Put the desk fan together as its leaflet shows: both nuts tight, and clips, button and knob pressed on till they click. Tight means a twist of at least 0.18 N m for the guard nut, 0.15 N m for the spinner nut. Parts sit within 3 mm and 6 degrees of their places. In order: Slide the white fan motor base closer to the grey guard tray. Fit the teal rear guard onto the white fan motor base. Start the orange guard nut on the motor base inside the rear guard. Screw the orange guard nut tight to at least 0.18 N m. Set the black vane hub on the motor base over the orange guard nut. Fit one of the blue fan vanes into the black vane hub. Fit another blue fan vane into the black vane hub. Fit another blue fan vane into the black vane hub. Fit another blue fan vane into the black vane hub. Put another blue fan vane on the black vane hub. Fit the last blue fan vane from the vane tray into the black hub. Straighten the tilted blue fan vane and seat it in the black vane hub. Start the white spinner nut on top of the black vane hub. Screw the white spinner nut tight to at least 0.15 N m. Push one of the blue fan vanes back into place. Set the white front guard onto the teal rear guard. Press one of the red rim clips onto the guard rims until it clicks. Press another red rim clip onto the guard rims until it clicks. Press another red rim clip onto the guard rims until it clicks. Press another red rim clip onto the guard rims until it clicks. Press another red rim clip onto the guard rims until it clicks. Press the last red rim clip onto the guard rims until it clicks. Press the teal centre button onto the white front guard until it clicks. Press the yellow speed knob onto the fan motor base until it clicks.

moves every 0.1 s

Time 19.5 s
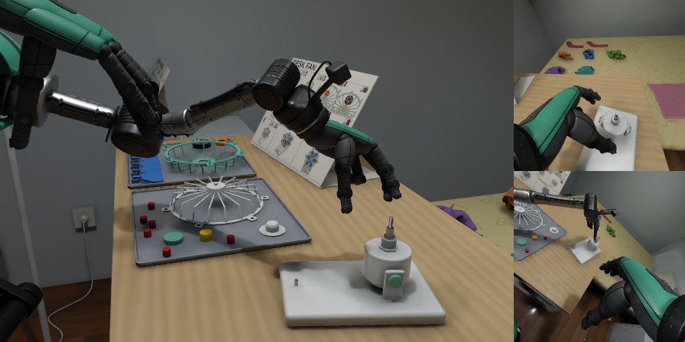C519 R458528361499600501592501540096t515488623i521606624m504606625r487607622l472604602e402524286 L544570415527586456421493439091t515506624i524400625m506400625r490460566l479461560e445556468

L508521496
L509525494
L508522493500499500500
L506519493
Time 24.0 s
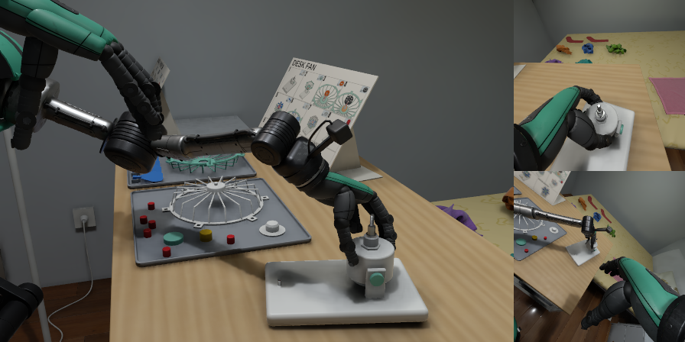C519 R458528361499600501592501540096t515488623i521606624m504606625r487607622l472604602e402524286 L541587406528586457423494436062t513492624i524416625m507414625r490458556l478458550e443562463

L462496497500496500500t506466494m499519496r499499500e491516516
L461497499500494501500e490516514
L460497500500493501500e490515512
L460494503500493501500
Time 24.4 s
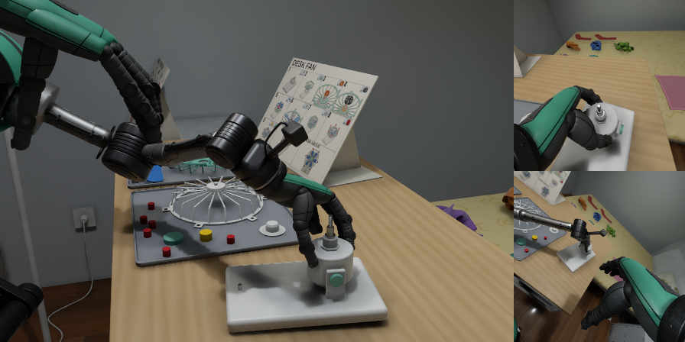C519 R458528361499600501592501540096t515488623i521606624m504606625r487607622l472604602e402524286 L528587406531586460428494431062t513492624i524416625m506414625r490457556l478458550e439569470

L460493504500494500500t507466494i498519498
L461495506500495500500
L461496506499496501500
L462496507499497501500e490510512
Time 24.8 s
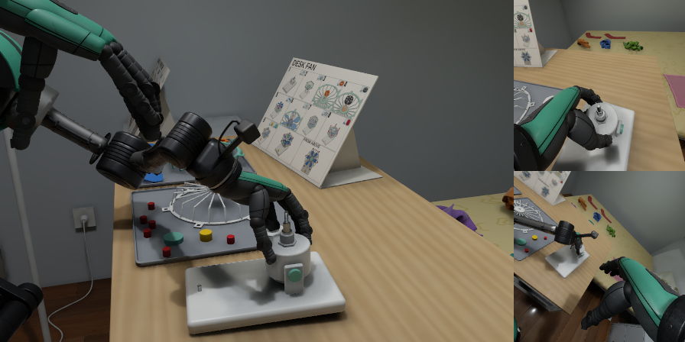C519 R458528361499600501592501540096t515488623i521606624m504606625r487607622l472604602e402524286 L512587408534586462433494426062t513492625i524416626m506414625r490457556l478458550e434575475

L462496507500498501500e490508513
L464496507500498501500e490508512
L466496506e490507510
L473498505t507466494e492506508
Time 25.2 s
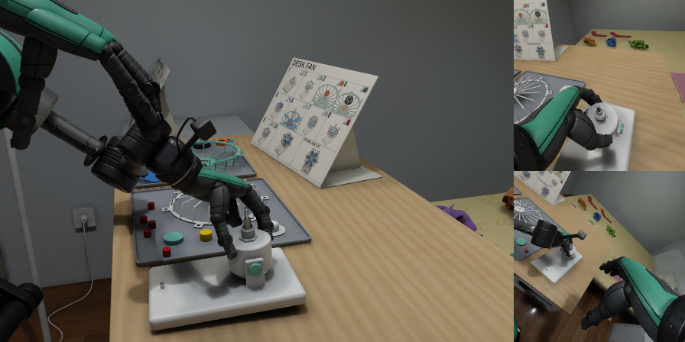C519 R458528361499600501592501540096t515488623i521606624m504606625r487607622l472604602e402524286 L497587411536586463436494424062t514492625i524416626m506414625r489457556l478458550e429579480

L481499503e494504506
L490500502e497503503
L495501501e498502502
Le499501501
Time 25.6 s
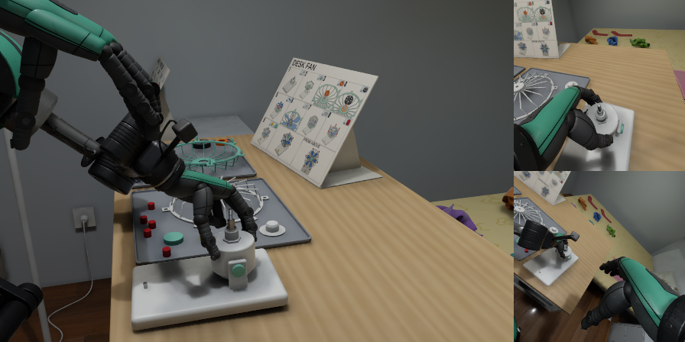C519 R458528361499600501592501540096t515488623i521606624m504606625r487607622l472604602e402524286 L490588412535586463436494424062t515492625i524416626m506414625r489457556l478458550e427581482

hold
hold
hold
R499499492 L499499500t503482499i499509500m500509499
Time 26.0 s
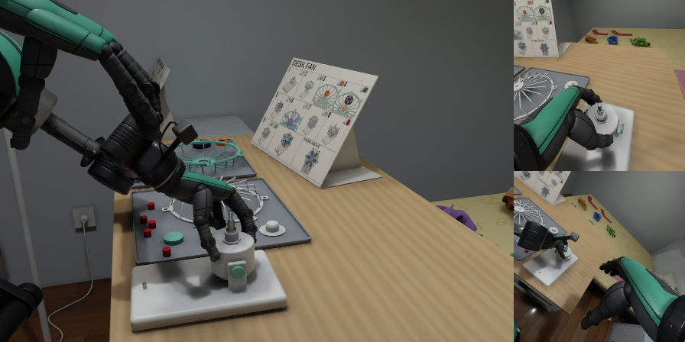C519 R458528361499600501592501540096t515488623i521606624m504606625r487607622l472604602e402524286 L490588412535586463436493424062t515492625i524416626m506414625r489457556l478458550e427581482

R499499483 Lt500501500i500501500m500501500
R499499473499500499500 Li500499500m500499500
R499499468 Lt500501500i500499500m500499500
R499500472 Lt500501500i500498500m500498500
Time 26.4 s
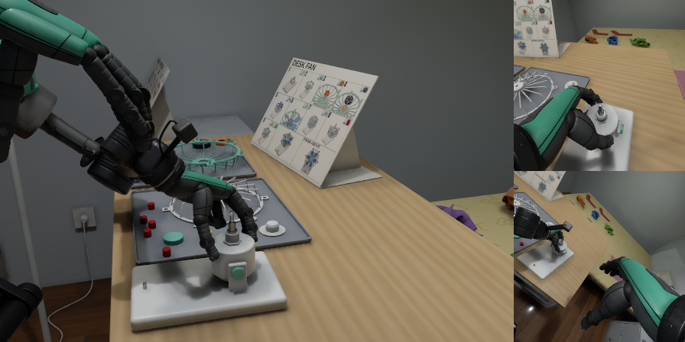C519 R458528350500600500592500540096t515488623i521606624m504606625r487607622l472604602e394525283 L490588412535586463436493424067t515494625i524413626m506412626r489457556l478458550e427581482

R499500480500501500500 Lt500502500i500498500m500498500
R500500490 Lt500508500i500492500m500492500r500502503l500501503
R500499496 L499499501t500510499i500488499m500489499r501503504
L497493503t500507500i500492500m500492500r500502506l501502506
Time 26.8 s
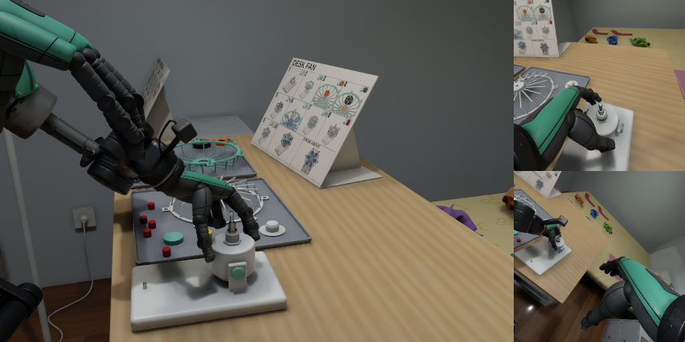C519 R458528346500600501592500539096t515488623i521606624m504606625r487607622l472604602e390526282 L490588412535586463436493424084t515502624i524403625m506403625r490460559l478459553e427581482

L494486506i500498500m500498500l501501503
L490477510r500500503l501502503
L488471512r500500502l501501503e507489508
L490474510r500500502e514476516
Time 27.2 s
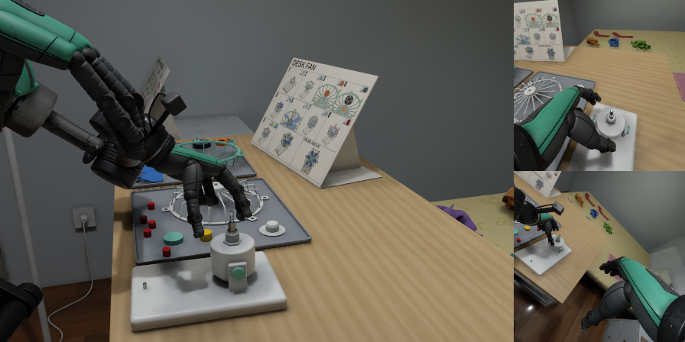C519 R458528346500600500592500539096t515488623i521606624m504606625r487607622l472604602e390526282 L486580416535586463436493424086t515504625i524403626m506402626r490460563l479461557e429578484

L494481506r500500502l500500502e516469520
L497490503r500500502e511477513
L499496501l500500501
hold
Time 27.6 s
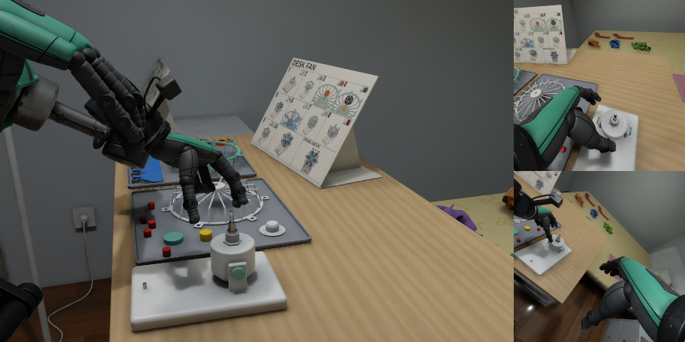C519 R458528346500600500592500539096t515488623i521606624m504606625r487607622l472604602e390526282 L485575418535586463436493423086t515504625i524403626m506402626r490460566l479461559e433570489

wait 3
Li500499500m500502500
Lt500502500i498497500m499517497
Lt500505499i495494499m499540482
Lt500507499i493493499m500546464
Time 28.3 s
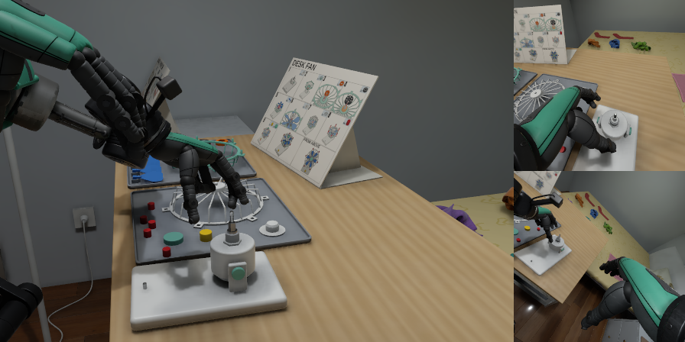C519 R458528346500600500592500539096t515488623i521606624m504606625r487607622l472604602e390526282 L485575418535586463436493424080t515506625i522400625m505422621r490460566l479461559e433570489

Lt500507498i494495498m501535454
Lt500504499
hold
Li499497499m500501495
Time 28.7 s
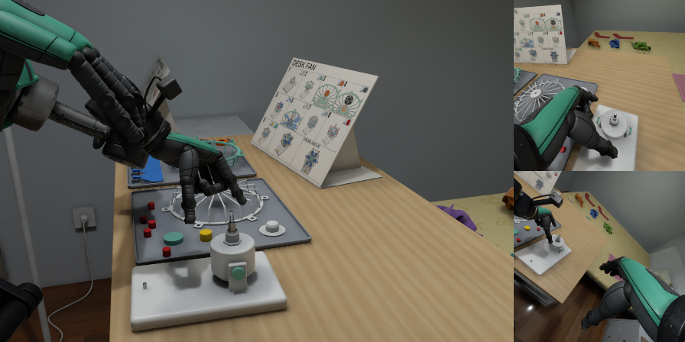C519 R458528346500600500592500539096t515488623i521606624m504606625r487607622l472604602e390526282 L485575418535586463436493424070t515512623i516399625m506456576r490460566l479461559e433570489

hold
hold
L498500511501500500500t500499500i500501500
L496502525502500501500t500494501i500508501
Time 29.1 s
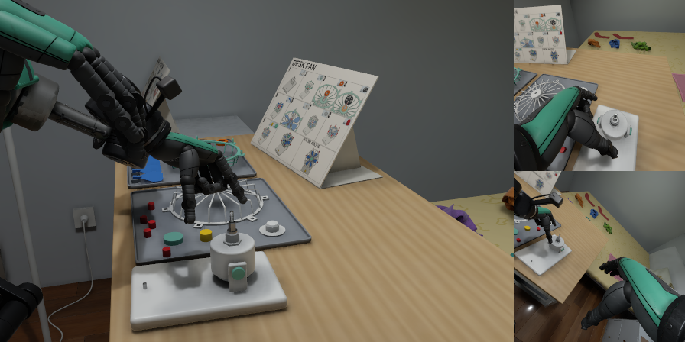C519 R458528346500600500592500539096t515488623i521606624m504606625r487607622l472604602e390526282 L485575419535586463436493424071t515512623i515396624m506457574r490460566l479461559e433570490

L493504541503501502500t500489501i500511501
L491505552503501503500t500485501i500509501e472493546
L489505559504501503500t500489502i500509502m500500499r500500499e464487552
L489505561504501503500t500499500i500503500m500499500r500500501e458483552
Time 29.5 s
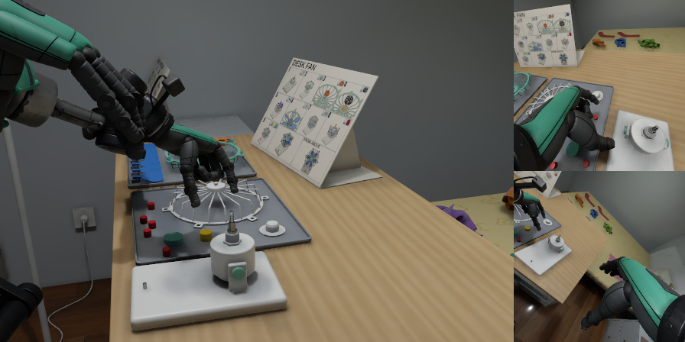C519 R458528346500600500592500539096t515488623i521606624m504606625r487607622l472604602e390526282 L482577439531589467435494424050t515498625i515408626m506457574r490460566l479461559e422567508

L489505561504501504500t500499500m500499500e454477550
L489506561504501504500t500487499i500510500m500500499r500500499l500500499e450468547
L490505561505501503500t500501500i500500499m500501500r500500499l501500500e446456544
L489505562505501503500t500499500i500503500e444441537
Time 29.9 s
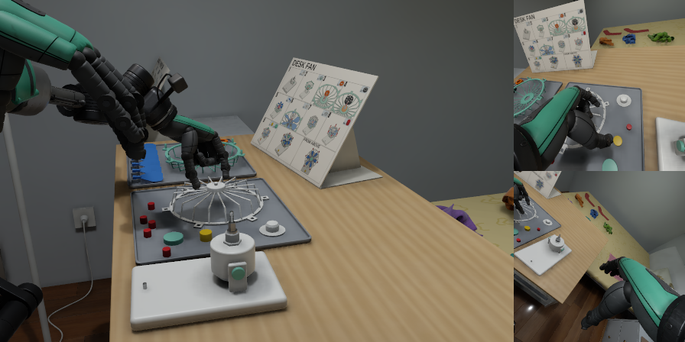C519 R458528346500600501592500539096t515488623i521606624m504606625r487607622l472604602e390526282 L477580465527592472434496425040t515491625i515415626m506456573r490460565l479461559e401554528

L489505562504501504500t500505499i500496499m500500501r500500501l500500501e443424529
L489505561504501504500t500501499e448411515
L490505560505501503500e456415501
L490505562505501503500e463431491
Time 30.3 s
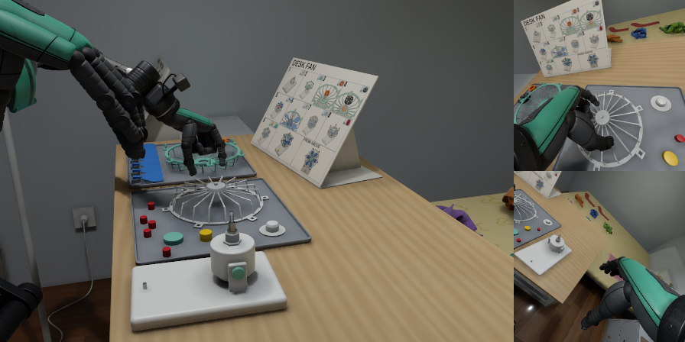C519 R458528346500600500592500539096t515488623i521606624m504606625r487607622l472604602e390526282 L473582491521595477433497426047t515495624i515411625m506456574r490460566l478461560e380521536

L490505563504501503500
L490505562504501503500
L489505562504501503500
L489505561504501503500
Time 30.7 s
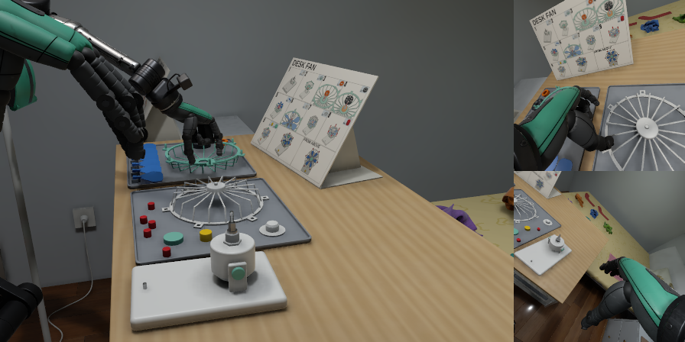C519 R458528346500600500592500539096t515488623i521606624m504606625r487607622l472604602e390526282 L469585517517597482432499427047t515496624i515411625m506456574r490460566l478461560e370504531

L490505561505501503500
L490506561505501503500
L490506562505500503500
L489507561504500503500
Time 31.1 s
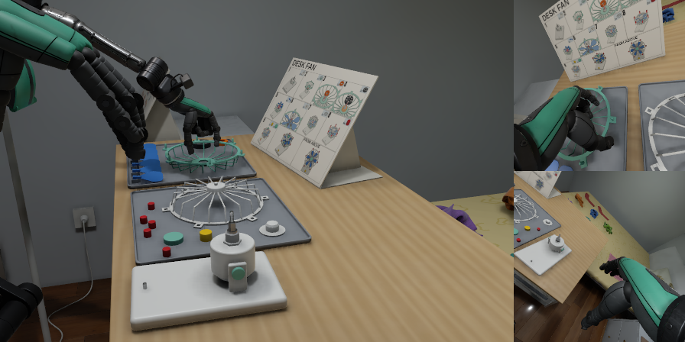C519 R458528346500600500592500539096t515488623i521606624m504606625r487607622l472604602e390526282 L466587543513598488431501428047t515496624i515411625m506456574r490460566l478461560e368499529

L490509558504501503500
L491511553505501502500
L494516535504501502500
L497519516503500501500
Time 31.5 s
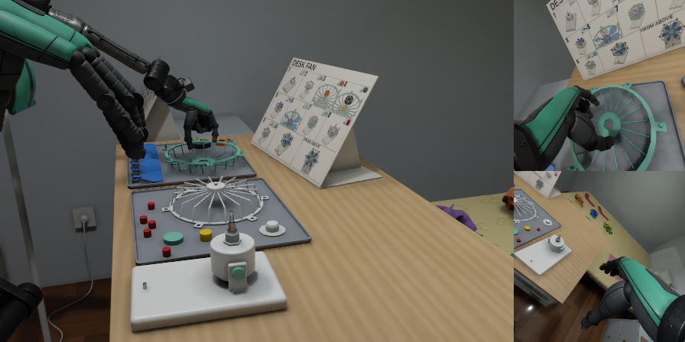C519 R458528346500600500592500539096t515488623i521606624m504606625r487607622l472604602e390526282 L462591564510599494430502429047t515496624i515411625m506456574r490460566l478461560e370501530

R500500500 L499514504
L500505500501500500500
hold
hold
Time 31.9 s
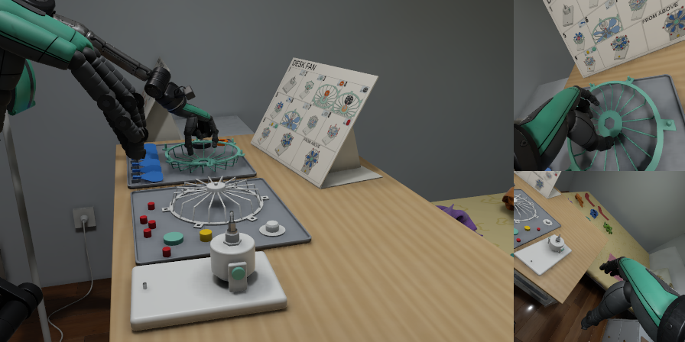C519 R458528346500600500592500539096t515488623i521606624m504606625r487607622l472604602e390526282 L462595565509599495430503429047t515496624i515411625m506456574r490460566l478461560e371503531

L500500500
L500502500
L500504500
L500505499
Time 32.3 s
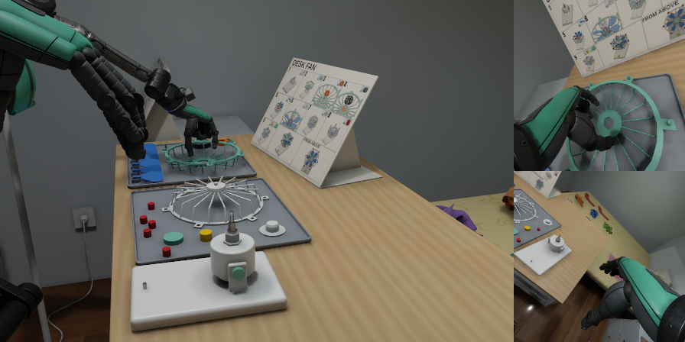C519 R458528346500600500592500539096t515488623i521606624m504606625r487607622l472604602e390526282 L462596565509599495430503429047t515496624i515411625m506456574r490460566l478461560e372504531

L500505499
L499506499
L499506500
L500505500
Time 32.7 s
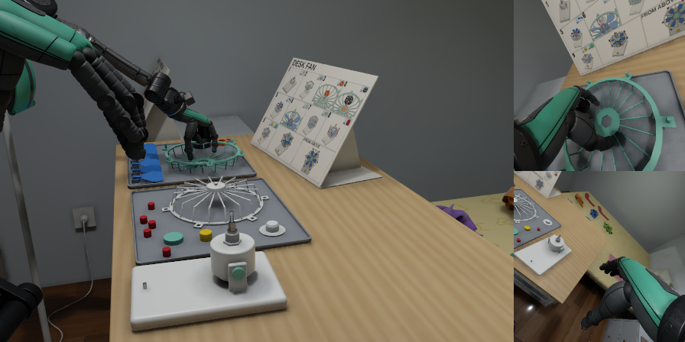C519 R458528346500600500592500539096t515488623i521606624m504606625r487607622l472604602e390526282 L462599565509599495430503429047t515496624i515411625m506456574r490460566l478461560e372505532

L500504500
L500505500
L500504500
L500503499500500501500
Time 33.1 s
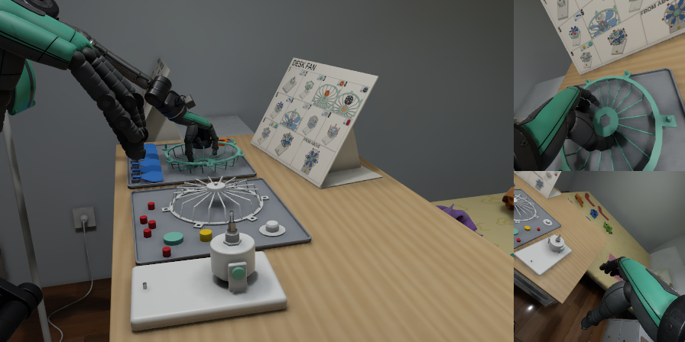C519 R458528346500600500592500539096t515488623i521606624m504606625r487607622l472604602e390526282 L462601565509599495430503429047t515496624i515411625m506456574r490460566l478461560e372506532

L500502500
L500502500
L500502500
L500502500
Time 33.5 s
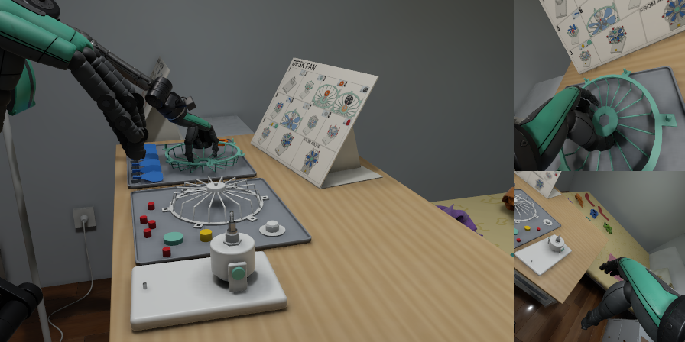C519 R458528346500600500592500539096t515488623i521606624m504606625r487607622l472604602e390526282 L462602565508600495430502429047t515496624i515411625m506456574r490460566l478461560e373507533

L500502500
L499502500
L499502499
L500502499
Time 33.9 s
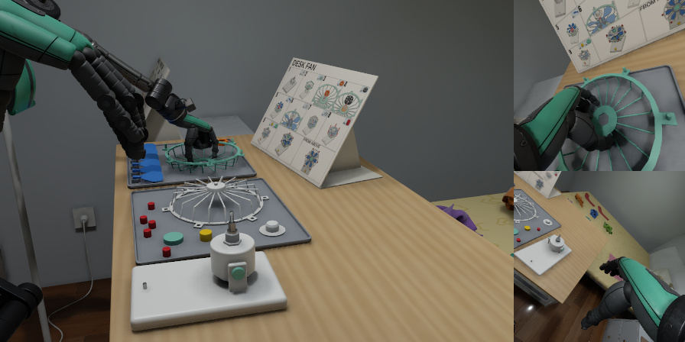C519 R458528346500600500592500539096t515488623i521606624m504606625r487607622l472604602e390526282 L462603565508600495430502429047t515496624i515411625m506456574r490460566l478461560e373508533

L500502500
L500502501
L500502500
L500500500
Lt500499501
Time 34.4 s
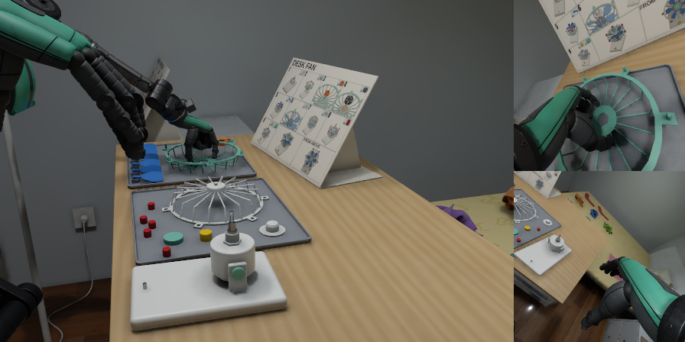C519 R458528346500600500592500539096t515488623i521606624m504606625r487607622l472604602e390526282 L462603565508600495430502429047t515496624i515411625m506456574r490460566l478461560e373508533

hold
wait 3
L500500500i500504501
Lt500497499i500507500
Li500506500
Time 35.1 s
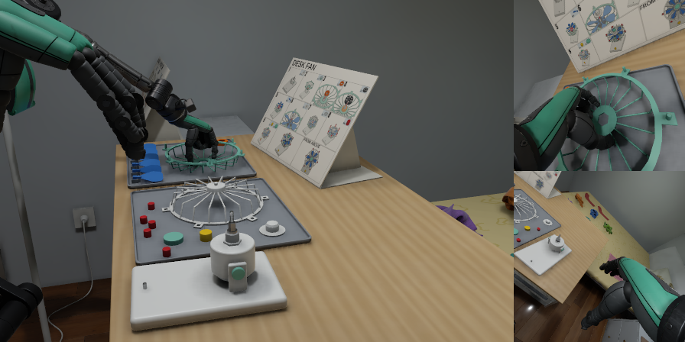C519 R458528346500600500592500539096t515488623i521606624m504606625r487607622l472604602e390526282 L462603565508600495430502429045t515495625i515415626m506456574r490460566l478461560e373508533

L500500500t500497500i500504500
Lt500495500i500499500
Lt500495500
hold
Lt500495500
hold
Lt500496500
Lt500498500i500504500
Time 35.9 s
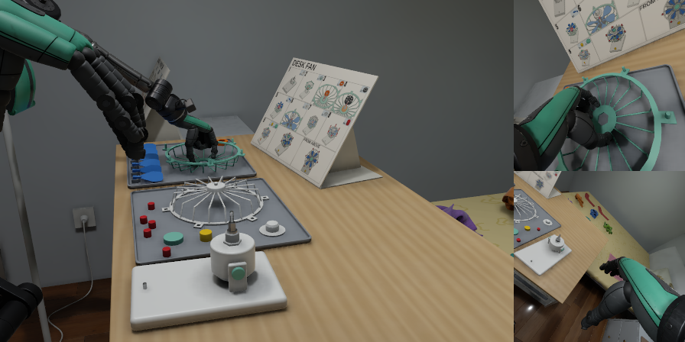C519 R458528346500600500592500539096t515488623i521606624m504606625r487607622l472604602e390526282 L462603565508600495430502429037t515487624i515415625m506456574r490460566l478461560e373508533

Lt500494500i500508500m500500498r500500498l501499498
Lm500500497r500500497l501500497
Lt501493500i501508500m500500497
Lt501493499i501508499m500500497r500500497l500500497
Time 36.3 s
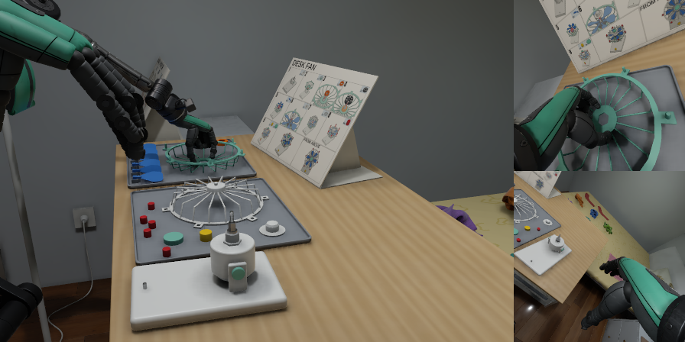C519 R458528346500600500592500539096t515488623i521606624m504606625r487607622l472604602e390526282 L462603565508600495430503429033t515486624i515420625m506456571r490460564l479461557e373508533

Lt501491499i501509499m500500497r500500497
Lt501490499i501510499m500500497l500500498
Lt501489499i501510499m500500497r500500497l501499498
hold
Lm500500497r500499497l501499498
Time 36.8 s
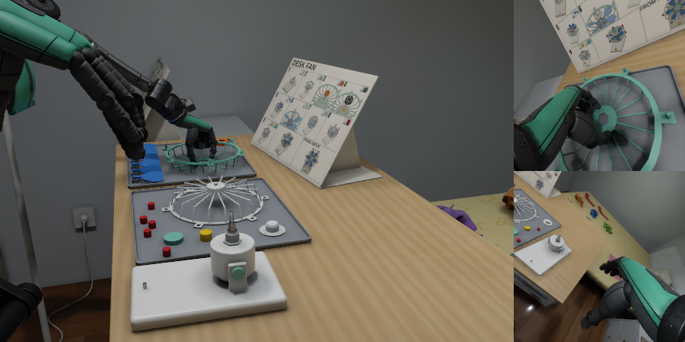C519 R458528346500600500592500539096t515488623i521606624m504606625r487607622l472604602e390526282 L462603565508600496430503429031t515485624i515421625m506456567r490460560l479460554e373508533

hold
Lm500500497r500499498l500500498
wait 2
Lm500499499r499499499l500499499
hold
L500500500
Lr500499499l500499500
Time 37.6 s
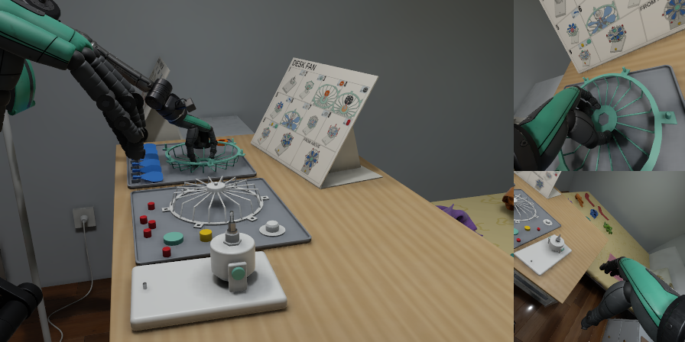C519 R458528346500600500592500539096t515488623i521606624m504606625r487607622l472604602e390526282 L462603565508600495430503429032t515485624i515421625m506455563r490458557l478459551e373508533

hold
L500499499
hold
L500496500
L500486500
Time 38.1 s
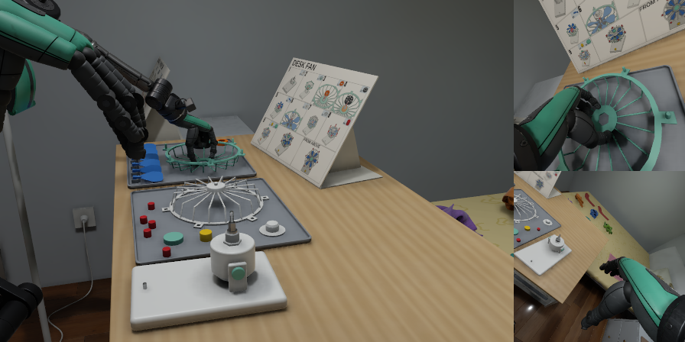C519 R458528346500600500592500539096t515488623i521606624m504606625r487607622l472604602e390526282 L462602565508600495430502429032t515485624i515421625m506455563r490458556l478458551e373507533

L500475498
L503469485
L506468469500501500500
L510474452
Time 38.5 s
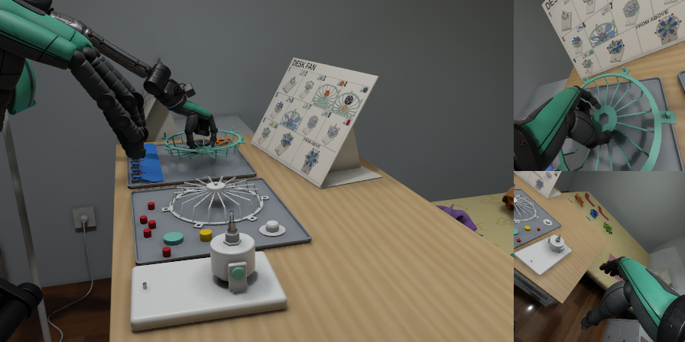C519 R458528346500600500592500539096t515488623i521606624m504606625r487607622l472604602e390526282 L463591559508600495430503429032t515485624i515421625m506455563r490458556l478458551e370501530

L512481441500501500500
L513486436
L513487436500501500500
L512487436
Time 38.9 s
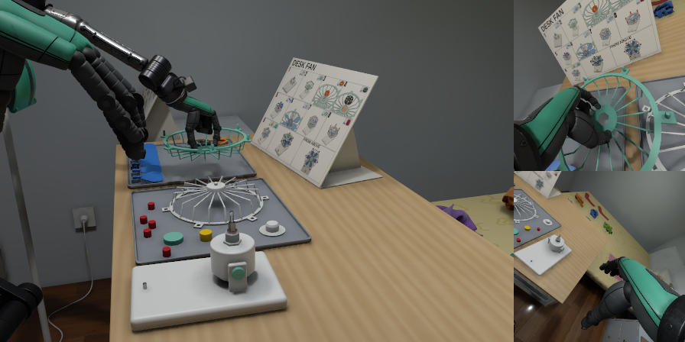C519 R458528346500600500592500539096t515488623i521606624m504606625r487607622l472604602e390526282 L468584533508600496429503430032t515485624i515421625m506455563r490458556l478458551e370501530

L512487436
L513487435
L513488437500502500500e530544514
L510490450e528551512
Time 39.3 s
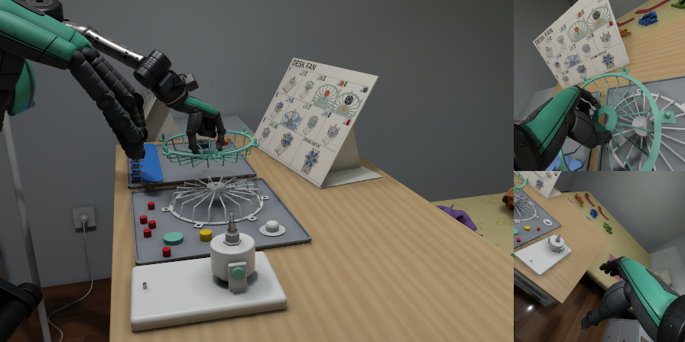C519 R458528346500600500592500539096t515488623i521606624m504606625r487607622l472604602e390526282 L473579506508600496428503431032t515485624i515421625m506455563r490458556l478458551e379513534

L507493465
L505494475499500500500
L504495477e525578492
L505494473e531565485
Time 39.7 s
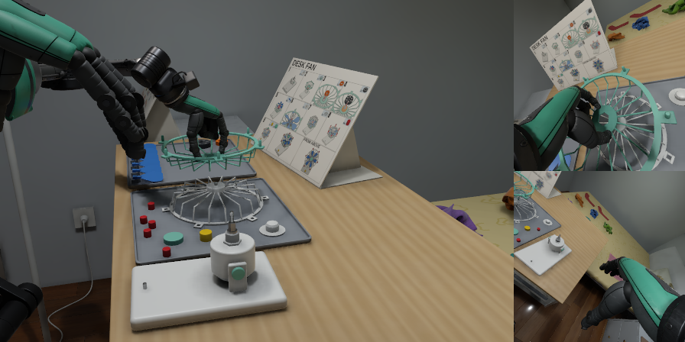C519 R458528346500600500592500539096t515488623i521606624m504606625r487607622l472604602e390526282 L475576493508600495428503431032t515485624i515421625m506455563r490458556l478458551e389542535

L508492459e547556474
L512489445e560543465
L513488441500501500500e560518466
L511489445e552486477
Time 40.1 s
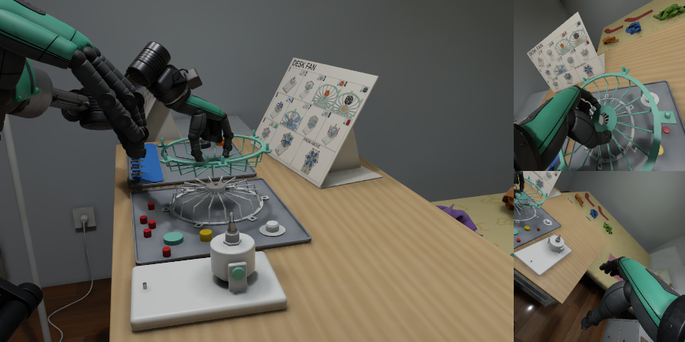C519 R458528346500600500592500539096t515488623i521606624m504606625r487607622l472604602e390526282 L479573473508600495427503431032t515485624i515421625m506455563r490458556l478458551e410559522

L509490449e546465484
L510488448499501500500e545456480
L511487445e544456471
L512486440e543459462
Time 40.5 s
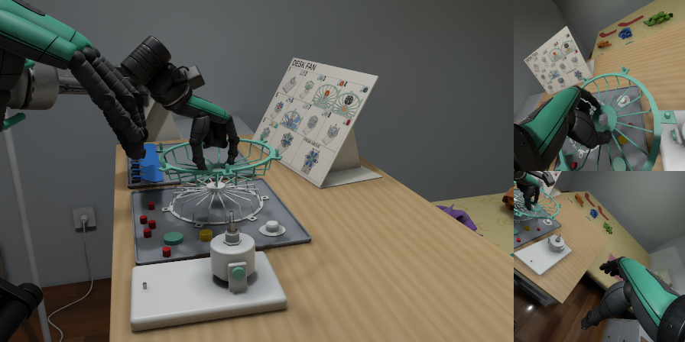C519 R458528346500600500592500539096t515488623i521606624m504606625r487607622l472604602e390526282 L482569451508600495427502432032t515485624i515421625m506455563r490458556l478458551e430543512

L512486437500501500500e540464453
L512486436e535467448
L512487437e527463448
L511494442499501500500e519463451
